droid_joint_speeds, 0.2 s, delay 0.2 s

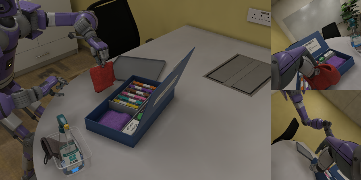R joints 36 62 -21 127 -56 28 102, 422 -89 118, 37 62 -69, 14 70 71, 25, tips 15 19 124, 15 75 125, 7 43 75, -10 40 66. L joints 113 41 -72 113 50 -61 55, 584 21 211, 23 -24 -94, -88 37 -31, 0, tips 16 -37 123, 17 -57 124, 7 -45 62, -10 -44 55. Torso joints 320. Base. Camera 1138 -1020 847, -29 78 -56, 95 32 -4

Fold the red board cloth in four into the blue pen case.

[0.00, 0.00, 0.00, 0.00, 0.00, 0.00, 0.00, 0.74, 0.000, 0.000, 0.000, 0.000, 0.000, 0.000, 0.000, 0.000, 0.000, 0.000, 0.000, 0.000, 0.02, -0.36, -0.01, -0.35, -0.18, -0.05, 0.08, 1.00, 0.000, 0.000, 0.000, 0.000, 0.000, 0.000, 0.000, 0.000, 0.000, 0.000, 0.000, 0.000, 0.001, 0.000, 0.000, 0.00]
